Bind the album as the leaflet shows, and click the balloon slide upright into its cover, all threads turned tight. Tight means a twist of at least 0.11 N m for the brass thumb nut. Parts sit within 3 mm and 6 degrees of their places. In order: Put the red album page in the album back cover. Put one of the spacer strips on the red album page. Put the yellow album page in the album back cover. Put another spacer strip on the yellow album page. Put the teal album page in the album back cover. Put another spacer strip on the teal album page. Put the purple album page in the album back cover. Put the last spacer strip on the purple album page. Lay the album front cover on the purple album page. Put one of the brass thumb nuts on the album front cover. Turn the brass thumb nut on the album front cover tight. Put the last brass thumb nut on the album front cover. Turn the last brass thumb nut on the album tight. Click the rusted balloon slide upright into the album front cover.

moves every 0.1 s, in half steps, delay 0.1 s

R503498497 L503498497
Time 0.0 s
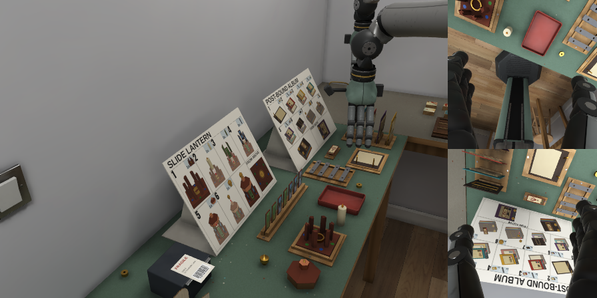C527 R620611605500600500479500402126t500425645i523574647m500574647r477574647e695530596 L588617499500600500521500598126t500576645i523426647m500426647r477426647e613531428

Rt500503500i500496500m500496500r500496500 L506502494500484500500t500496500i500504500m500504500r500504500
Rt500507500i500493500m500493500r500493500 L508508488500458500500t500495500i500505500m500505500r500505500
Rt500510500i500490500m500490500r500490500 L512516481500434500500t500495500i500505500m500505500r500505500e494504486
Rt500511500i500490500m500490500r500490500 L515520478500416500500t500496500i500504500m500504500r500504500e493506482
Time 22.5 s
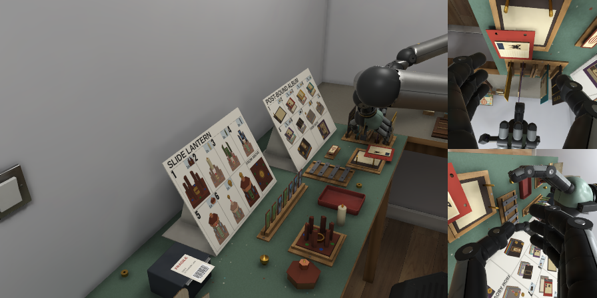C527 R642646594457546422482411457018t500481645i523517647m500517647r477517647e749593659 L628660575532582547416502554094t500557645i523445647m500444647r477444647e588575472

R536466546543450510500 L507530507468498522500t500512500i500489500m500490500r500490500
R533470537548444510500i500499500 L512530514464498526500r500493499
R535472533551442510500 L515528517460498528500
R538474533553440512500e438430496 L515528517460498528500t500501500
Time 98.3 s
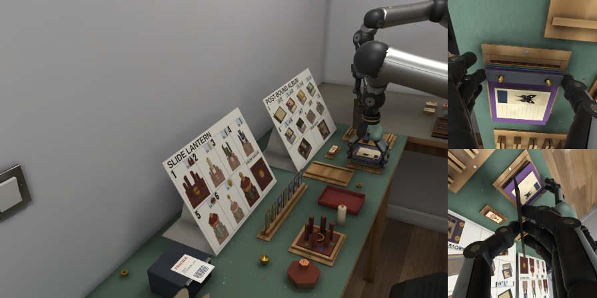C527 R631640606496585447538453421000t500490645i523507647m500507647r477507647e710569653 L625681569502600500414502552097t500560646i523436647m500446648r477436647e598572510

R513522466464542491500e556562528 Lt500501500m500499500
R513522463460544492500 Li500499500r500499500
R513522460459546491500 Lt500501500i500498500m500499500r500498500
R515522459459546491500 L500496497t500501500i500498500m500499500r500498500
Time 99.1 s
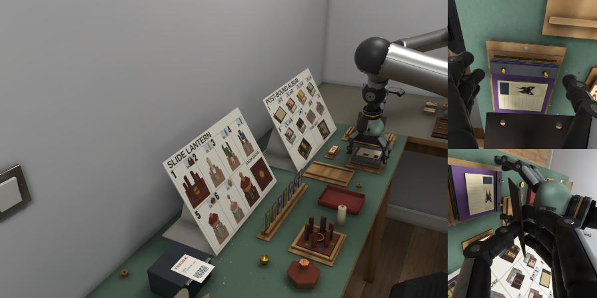C527 R636650590460549423484413454000t500490645i523507647m500507647r477507647e740596659 L625672569503600503415502552106t500565646i523433647m500441648r477433647e597567505

R505508477479522496500 L503426503529498484500i500501500e475482413
L502438504536498479500m500497499e471500397
L503450506539500476500t500501500m500498499e471522392
L504456507539500476500t500501500e476534394
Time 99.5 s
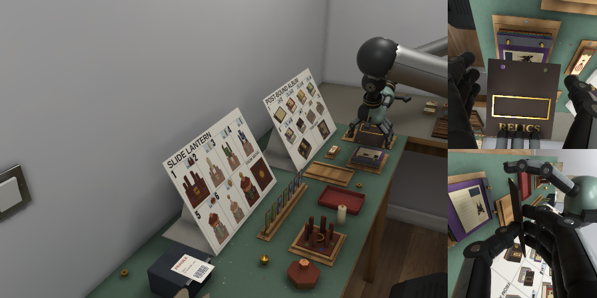C527 R636651587453542422478409464000t500490645i523507647m500507647r477507647e744599659 L626658571517595527414501552113t500566645i523434647m500436647r477434647e591566484

L504460507538500478500t500501500m500498500e484536404
L506466506531500482500m500499500
L503480503518500490500
L501494499507500496500
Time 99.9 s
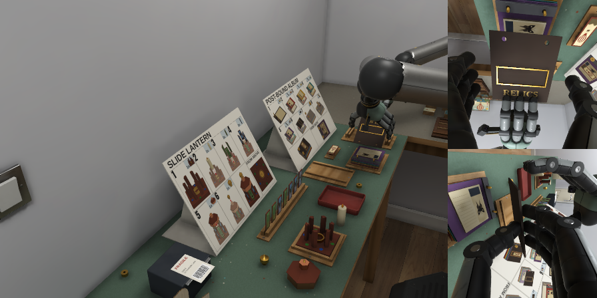C527 R637651587453542422478409464000t500490645i523507647m500507647r477507647e744599659 L627651573528584546414500552115t500567645i523434647m500434647r477434647e589572469

hold
hold
R503498497 L503518500506502494500
L506534503511502491500
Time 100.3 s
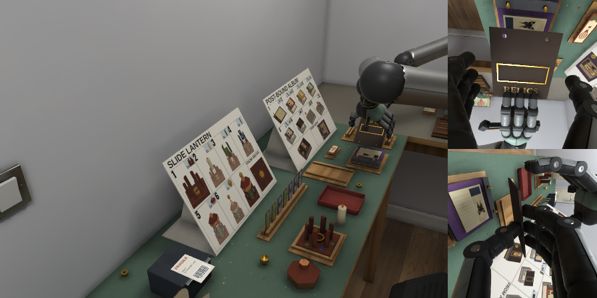C527 R637651587453542422478409464000t500490645i523507647m500507647r477507647e744599659 L627653573530582548415501552115t500567645i523434647m500434647r477434647e589574467

L507538507510502493500
L510528513
L510518510
hold
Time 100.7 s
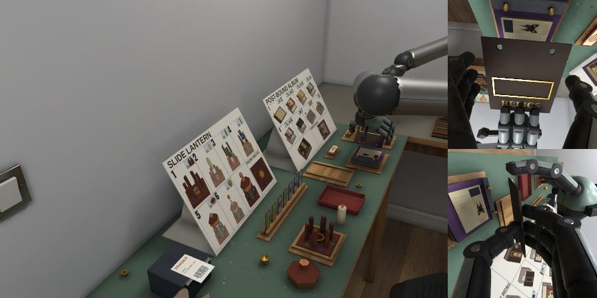C527 R637651587453542422478409464000t500490645i523507647m500507647r477507647e744599659 L628659576533579551415501553115t500567645i523434647m500434647r477434647e588581468

hold
hold
hold
hold
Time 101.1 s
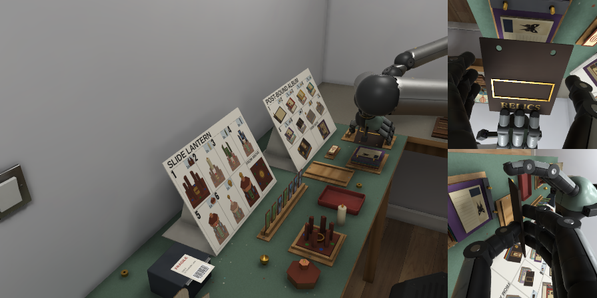C527 R637651587453542422478409464000t500490645i523507647m500507647r477507647e745599659 L628659576533579551415501553115t500567645i523434647m500434647r477434647e588581468

Lt500496500i500503500m500503500r500502500
Lt500493500i500507500m500506500r500506500
Lt500490500i500510500m500509500r500509500
Lt500491500i500511500m500510500r500510500
Lt500493500i500505500m500504500r500508500
